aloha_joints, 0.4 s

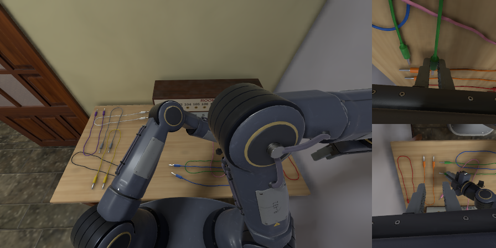R joints -64 45 -144 109 -151 -88 92, 238 -390 383, 10 2 -99, -10 99 0, 29. L joints -30 82 27 75 -41 26 -25, 378 -304 42, -5 -50 -87, 100 -9 0, 13. Torso joints 586. Base. Head 0 52. Camera 48 -2 773, 61 0 -79, 0 -100 0
[-0.517, 1.439, 0.469, 1.301, -0.717, 0.461, -0.431, 0.12, -1.110, 0.781, -2.518, 1.905, -2.643, -1.536, 1.614, 0.26, 0.586, 0.000, 0.000, 0.000, 0.001, 0.909]

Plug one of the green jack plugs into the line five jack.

[-0.626, 1.225, 0.235, 1.463, -0.643, 0.315, -0.040, 0.00, -1.110, 0.781, -2.519, 1.904, -2.643, -1.536, 1.614, 0.26, 0.586, 0.000, 0.000, 0.000, 0.001, 0.909]
